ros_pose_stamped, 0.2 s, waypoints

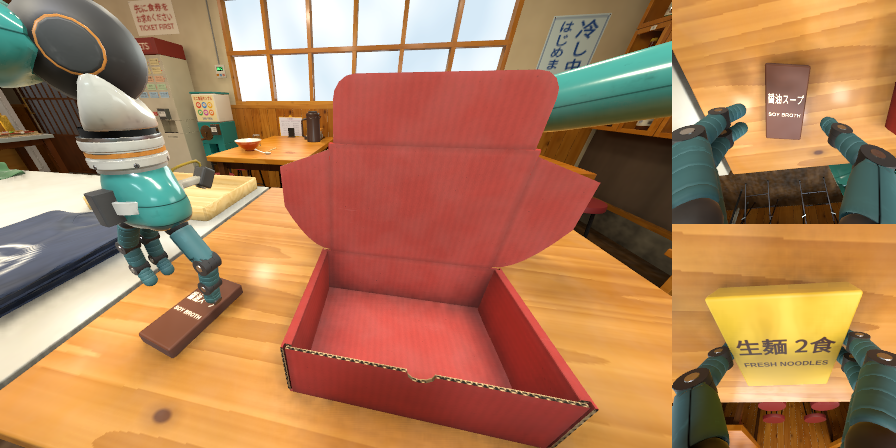R 621 -338 19, 26 -7 -96, 27 96 0, 105, tips 0 -59 147, 12 63 147, -12 62 147. L 443 148 65, 1 1 -100, -52 -85 -1, 82, tips 0 50 145, 12 -49 147, -12 -49 147. Base. Head -9 29. Camera 198 -13 266, 87 -13 -48, -15 -99 0
right_pose: {position: {x: 0.6209, y: -0.3383, z: 0.0194}, orientation: {x: 0.133, y: 0.982, z: -0.018, w: 0.137}}
right_gripper: {position: 0.1045}
right_thumb: {thumb_x: 0.0000, thumb_y: -0.0594, thumb_z: 0.1470}
right_index: {index_x: 0.0115, index_y: 0.0626, index_z: 0.1468}
right_middle: {middle_x: -0.0115, middle_y: 0.0619, middle_z: 0.1474}
left_pose: {position: {x: 0.4427, y: 0.1481, z: 0.0649}, orientation: {x: -0.963, y: 0.269, z: -0.001, w: 0.006}}
left_gripper: {position: 0.0822}
left_thumb: {thumb_x: 0.0000, thumb_y: 0.0499, thumb_z: 0.1454}
left_index: {index_x: 0.0115, index_y: -0.0493, index_z: 0.1466}
left_middle: {middle_x: -0.0115, middle_y: -0.0494, middle_z: 0.1467}
base: {forward: 0.0000, left: 0.0000, turn_left: 0.000}
head: {pan: -0.151, tilt: 0.497}

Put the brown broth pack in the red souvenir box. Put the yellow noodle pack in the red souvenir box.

right_pose: {position: {x: 0.6203, y: -0.3395, z: 0.0163}, orientation: {x: 0.132, y: 0.982, z: -0.026, w: 0.135}}
right_gripper: {position: 0.0895}
right_thumb: {thumb_x: 0.0000, thumb_y: -0.0404, thumb_z: 0.1480}
right_index: {index_x: 0.0115, index_y: 0.0466, index_z: 0.1488}
right_middle: {middle_x: -0.0115, middle_y: 0.0408, middle_z: 0.1494}
left_pose: {position: {x: 0.4436, y: 0.1480, z: 0.0440}, orientation: {x: -0.963, y: 0.269, z: 0.000, w: 0.006}}
left_index: {index_x: 0.0115, index_y: -0.0486, index_z: 0.1466}
base: {forward: -0.0001, left: 0.0001, turn_left: 0.000}
